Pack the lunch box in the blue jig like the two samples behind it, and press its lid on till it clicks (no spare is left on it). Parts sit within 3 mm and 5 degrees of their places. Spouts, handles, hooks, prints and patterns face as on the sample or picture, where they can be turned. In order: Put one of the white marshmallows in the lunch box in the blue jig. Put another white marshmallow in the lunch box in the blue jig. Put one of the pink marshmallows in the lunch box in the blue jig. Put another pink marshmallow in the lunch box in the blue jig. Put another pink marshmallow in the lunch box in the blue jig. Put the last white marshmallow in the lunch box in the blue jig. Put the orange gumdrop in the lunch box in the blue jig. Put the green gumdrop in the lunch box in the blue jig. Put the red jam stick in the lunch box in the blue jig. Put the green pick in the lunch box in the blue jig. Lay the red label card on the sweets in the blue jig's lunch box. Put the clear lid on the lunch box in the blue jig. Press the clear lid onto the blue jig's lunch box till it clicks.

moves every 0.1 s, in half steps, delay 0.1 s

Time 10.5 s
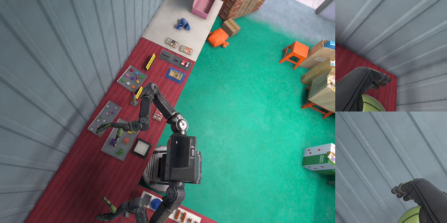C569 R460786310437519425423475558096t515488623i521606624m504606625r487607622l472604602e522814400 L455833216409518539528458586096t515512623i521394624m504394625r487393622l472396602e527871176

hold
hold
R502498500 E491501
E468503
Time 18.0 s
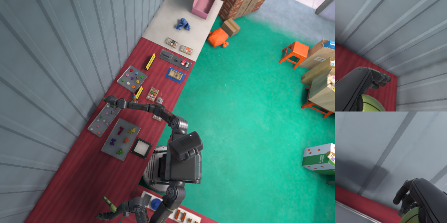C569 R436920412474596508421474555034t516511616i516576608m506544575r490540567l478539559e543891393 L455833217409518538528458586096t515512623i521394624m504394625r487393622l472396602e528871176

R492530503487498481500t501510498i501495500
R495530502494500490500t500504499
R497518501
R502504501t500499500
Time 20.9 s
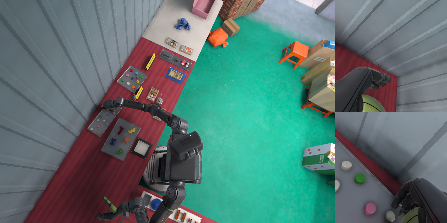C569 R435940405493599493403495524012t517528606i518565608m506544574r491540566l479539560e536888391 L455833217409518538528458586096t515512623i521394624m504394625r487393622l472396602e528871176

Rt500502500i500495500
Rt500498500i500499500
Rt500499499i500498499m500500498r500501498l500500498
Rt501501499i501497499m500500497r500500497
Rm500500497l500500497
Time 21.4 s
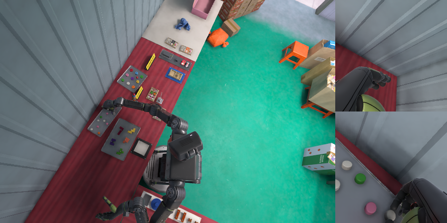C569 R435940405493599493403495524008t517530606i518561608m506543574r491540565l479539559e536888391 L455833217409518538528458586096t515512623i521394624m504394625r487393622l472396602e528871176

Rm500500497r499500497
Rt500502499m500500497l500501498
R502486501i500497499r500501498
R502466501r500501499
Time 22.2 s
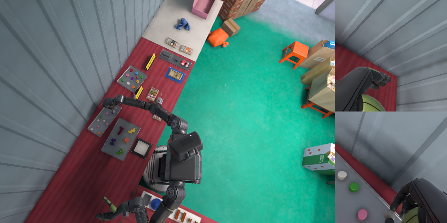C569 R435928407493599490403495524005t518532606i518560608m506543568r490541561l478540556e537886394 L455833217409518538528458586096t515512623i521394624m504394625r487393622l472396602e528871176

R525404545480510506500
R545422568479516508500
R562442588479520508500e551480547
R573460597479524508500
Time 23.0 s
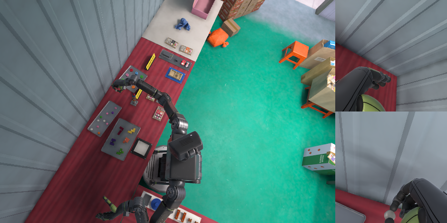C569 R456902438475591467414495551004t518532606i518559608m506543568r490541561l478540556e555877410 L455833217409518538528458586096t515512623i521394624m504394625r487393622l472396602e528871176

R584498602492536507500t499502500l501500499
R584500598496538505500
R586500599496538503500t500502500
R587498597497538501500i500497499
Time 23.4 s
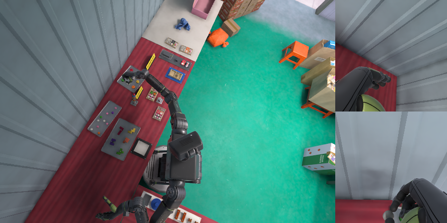C569 R473901460462587470431495572004t518533606i518559608m506543568r490541561l479540555e568877413 L455833217409518538528458586096t515512623i521394624m504394625r487393622l472396602e528871176

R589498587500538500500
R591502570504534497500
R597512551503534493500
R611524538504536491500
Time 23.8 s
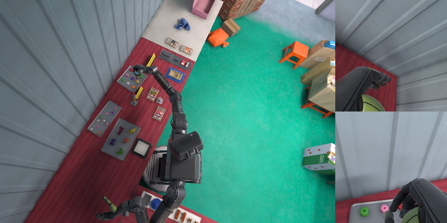C569 R492901480454587481453495588003t518533607i518559608m506543568r490541561l479540555e577877414 L455833217409518538528458586096t515512623i521394624m504394625r487393622l472396602e528871176

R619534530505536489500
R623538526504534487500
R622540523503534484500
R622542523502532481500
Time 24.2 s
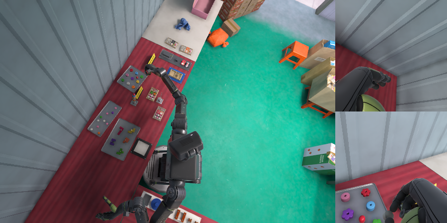C569 R517908488457590495477495597003t518533607i518559608m506543568r490541561l479540555e589882408 L455833217409518538528458586096t515512623i521394624m504394625r487393622l472396602e528871176

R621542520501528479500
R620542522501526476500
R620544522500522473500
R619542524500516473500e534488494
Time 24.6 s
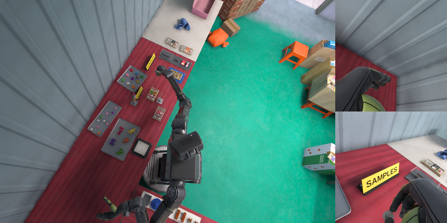C569 R544917494471596504499495600003t518533607i518559608m506543568r490541561l479540555e598885403 L455833217409518538528458586096t515512623i521394624m504394625r487393622l472396602e528871176

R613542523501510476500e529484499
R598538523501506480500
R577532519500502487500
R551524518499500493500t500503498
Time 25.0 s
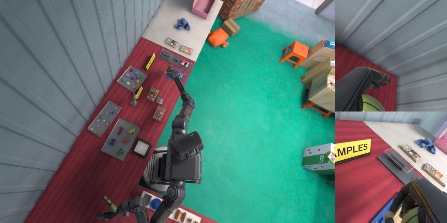C569 R566925499487599506506495600003t518533607i518559608m506543568r490541561l479540555e604882403 L456833217409518538529458586096t515512623i521394624m504394625r487393622l472396602e528871176

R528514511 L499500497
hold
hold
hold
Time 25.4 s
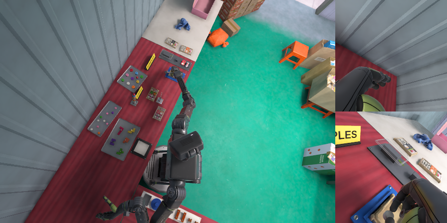C569 R576930502491599505506495600003t518533606i518559608m506543568r490541561l479540555e604881403 L456833217409518538528458586096t515512623i521394624m504394625r487393622l472396602e528871176

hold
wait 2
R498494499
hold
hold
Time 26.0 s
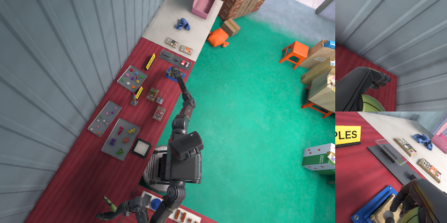C569 R576930502492600505506495600003t518534606i518559608m506543568r490541561l479540555e604881403 L456833217409518538528458586096t515512623i521394624m504394625r487393622l472396602e528871176

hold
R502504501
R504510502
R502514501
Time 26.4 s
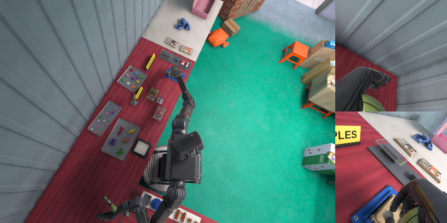C569 R576931503492600505506495600003t518534606i518559608m506543568r490541561l479540555e604881404 L456833217409518538528458586096t515512623i521394624m504394625r487393622l472396602e528871176

R500514500
R500510500
R500506500t500501499i500498499
Rt500501500i500499500
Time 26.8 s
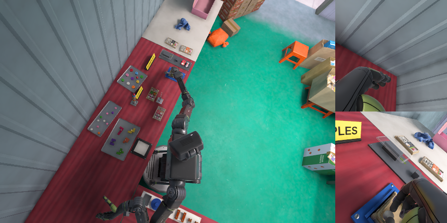C569 R576934503492600505506495600003t518534606i518559608m506543568r490541561l479540555e603882404 L456833217409518538528458586096t515512623i521394624m504394625r487393622l472396602e528871176

Rt500499500i500501500
Rt500496501i500503500
Rt500495501i500504500
Rt500498500i499504500m500500502r500500502l500500502
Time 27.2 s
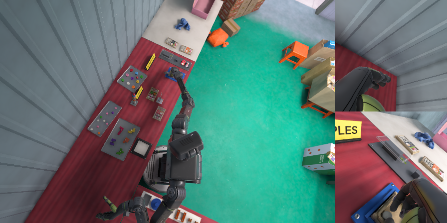C569 R577934503492599505506495600004t518532606i518560608m506543568r490541561l479540555e603882404 L456833217409518538528458586096t515512623i521394624m504394625r487393622l472396602e528871176

Rm500500504
Rm500500505l500500503
R499496497t500497500i500503499m500500502r500500502
R499490497m500500502r500500502
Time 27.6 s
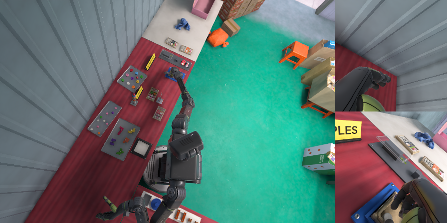C569 R577934503492599505506495600008t518530606i517564608m506543572r490541562l479540557e603882404 L456833217409518538528458586096t515512623i521394624m504394625r487393622l472396602e528871176

R501486498t499498500r500500502l500499501
R501488498r500500502
Rl500499501
Rr500499501
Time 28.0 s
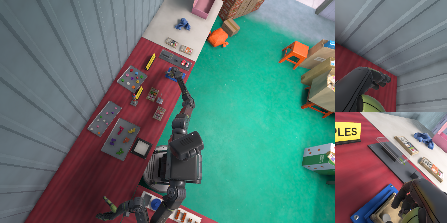C569 R577933503492599505506495600012t517528606i518567607m506543574r490541565l478539559e603881404 L456833217409518538528458586096t515512623i521394624m504394625r487393622l472396602e528871176

hold
R496494498
R486484493
R468472487
R442464477500500504500
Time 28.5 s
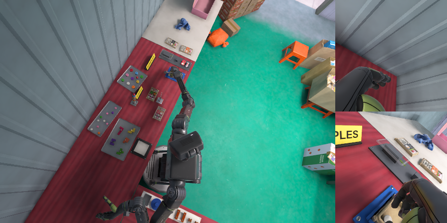C569 R574931502491599505506495600012t517528606i518567607m506543574r490540566l478539559e603881404 L456833217409518538528458586096t515512623i521394624m504394625r487393622l472396602e528871176

R415458468500498509500
R398456462501492516500
R387454457500484522500e488512497
R384454455499476526500e486506502
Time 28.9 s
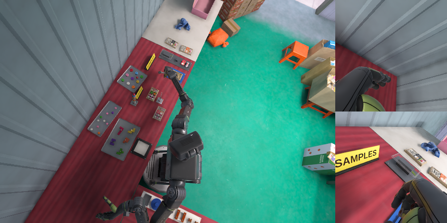C569 R555923496483598506503495600012t517528606i518567607m506543574r490540566l478539559e601884402 L456833217409518538528458586096t515512623i521394624m504394625r487393622l472396602e528871176

R383454457499468524500
R383452457498464523500
R381454456496460522500
R383454457495456520500
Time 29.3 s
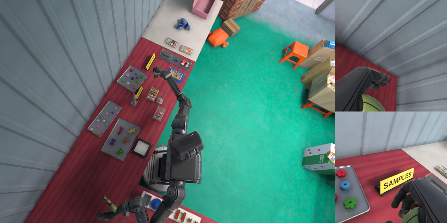C569 R532914487467594499484495599012t517528606i518567607m506543574r490540566l478539559e597885403 L456833217409518538528458586096t515512623i521394624m504394625r487393622l472396602e528871176

R383456457495454515500
R384456455494452513500
R385460454494450513500
R388466446496448509500
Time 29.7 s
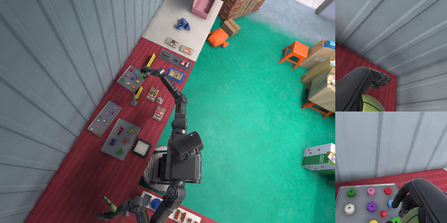C569 R506906478459590483452496588012t517528606i518567607m506543574r490540566l478539559e587880410 L455833217409518538528458586096t515512623i521394624m504394625r487393622l472396602e528871176

R395476436497450507500
R402484422498450504500
R409492408499448502500
R414496401502448501500
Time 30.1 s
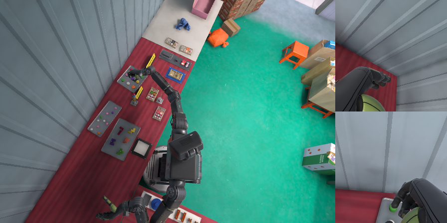C569 R480901461467587463420495560012t517528606i518567607m506543574r490540566l478539559e573875415 L455833217409518538528458586096t515512623i521394624m504394625r487393622l472396602e528871176

R416498398504448500500
R416498398507450499500
R417498396510452498500
R420500395512454497500
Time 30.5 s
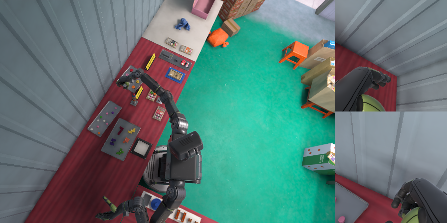C569 R462901439484589457404495526012t517528606i518567607m506543574r490540566l478539559e556873413 L455833217409518538528458586096t515512623i521394624m504394625r487393622l472396602e528871176

R420506393516456499500
R425516393518458500500
R428526390519462502500
R437540392521466503500
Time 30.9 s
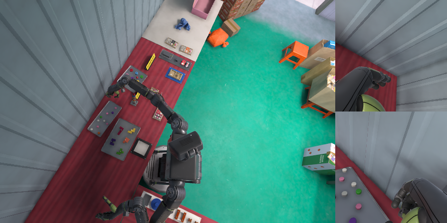C569 R448904419497593463400495496012t517528606i518567607m506543574r490540566l478539559e538872406 L455833217409518538528458586096t515512623i521394624m504394625r487393622l472396602e528871176

R444552395522470504500
R452566401523478507500
R461576406523486509500
R472578420521494508500
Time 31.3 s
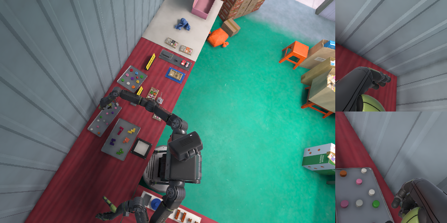C569 R435915397501598479404495473012t517528606i518567607m506543574r490540566l478539559e528876395 L455833217409518538528458586096t515512623i521394624m504394625r487393622l472396602e528871176

R481572433517500506500
R489554453
R492536470
R495516487
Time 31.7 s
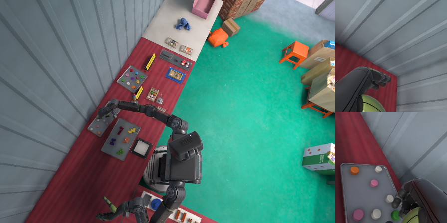C569 R429932382498600490405495470012t517528606i518567607m506543574r490540566l478539559e527884387 L455833217409518538528458586096t515512623i521394624m504394625r487393622l472396602e528871176

hold
hold
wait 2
R504498500
R506498501
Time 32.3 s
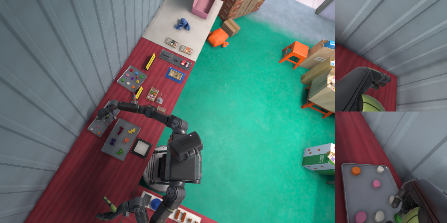C569 R429933381498599490405495470012t517528606i518567607m506543574r490540566l478539559e526884385 L455833217409518538528458586096t515512623i521394624m504394625r487393622l472396602e528871176

hold
hold
R502498501
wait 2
R501506494
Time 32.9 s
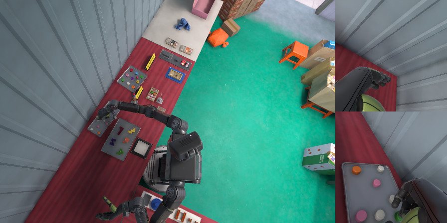C569 R429933381498599490405495470012t517528606i518567607m506543574r490540566l478539559e527885386 L455833217409518538528458586096t515512623i521394624m504394625r487393622l472396602e528871176

R499514488
R498520486
R499520488
R501518494
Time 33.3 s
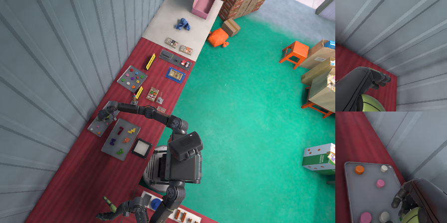C569 R429937379498599490405495470012t517528606i518567607m506543574r490540566l478539559e526885384 L455833217409518538528458586096t515512623i521394624m504394625r487393622l472396602e528871176

R503516499t500505500i500495500
R502508501
hold
Ri501495500
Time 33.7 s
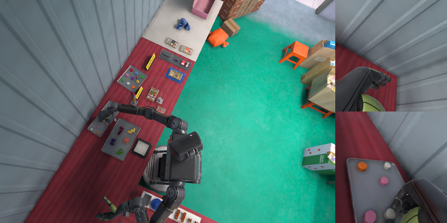C569 R429940379498599490405495470007t517531606i518563608m506543574r490540566l478539559e526886383 L455833217409518538528458586096t515512623i521394624m504394625r487393622l472396602e528871176

Rt500498499i500499499
Rt500499499i500498499m500500498r500501498l501501498
Rt501502499i500498499m500500497r500500497
Rm500500497l501500497
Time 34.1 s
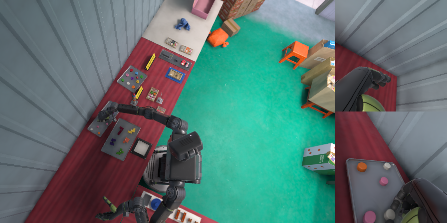C569 R429940378498599490405495470007t517530606i518562607m506543573r490540565l478539559e526886383 L455833217409518538528458586096t515512623i521394624m504394625r487393622l472396602e528871176

Rm500500497r500500497l500500498
Ri500498499
R503494499m500501498r500501498l500501499
R504476502i500497499
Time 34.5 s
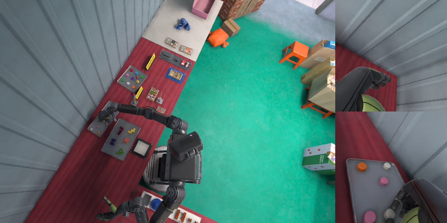C569 R429940379498599490405495470005t518532606i518561608m506543569r490540562l479540556e526886383 L455833217409518538528458586096t515512623i521394624m504394625r487393622l472396602e528871176

R506456510
R510432529496500500500
R516414550492500498500
R523402569485504495500
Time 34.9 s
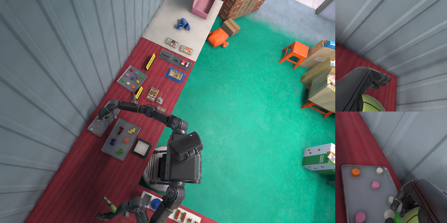C569 R430929383498599488405495470005t518532606i518560608m506544568r490541561l479540555e527884386 L455833217409518538528458586096t515512623i521394624m504394625r487393622l472396602e528871176

R528402580478510494500
R538412592478518494500
R548424599478524494500
R561442605478528496500
